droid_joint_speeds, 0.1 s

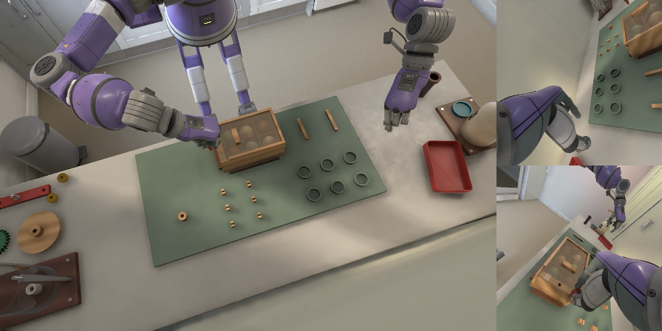R joints 112 48 -73 98 106 -71 -40, 513 -112 148, 6 -1 -100, 7 100 -1, 3, tips 15 34 124, 17 59 125, 7 44 63, -10 42 56. L joints 140 64 -110 80 109 -51 -44, 617 362 177, 24 20 -95, -64 76 0, 25, tips 16 -19 124, 15 -74 125, 6 -43 74, -10 -40 66. Torso joints 397. Base. Camera 888 -88 825, -38 8 -92, 30 95 -4

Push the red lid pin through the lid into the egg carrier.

[-0.10, 0.00, -0.05, 0.23, -0.12, 0.12, 0.12, 1.00, 0.000, 0.000, 0.000, 0.000, 0.000, 0.000, 0.000, 0.000, 0.000, 0.000, 0.000, 0.000, 0.00, 0.00, 0.00, 0.00, 0.00, 0.00, 0.00, 0.74, 0.000, 0.000, 0.000, 0.000, 0.000, 0.000, 0.000, 0.000, 0.000, 0.000, 0.000, 0.000, 0.000, 0.000, 0.000, 0.00]
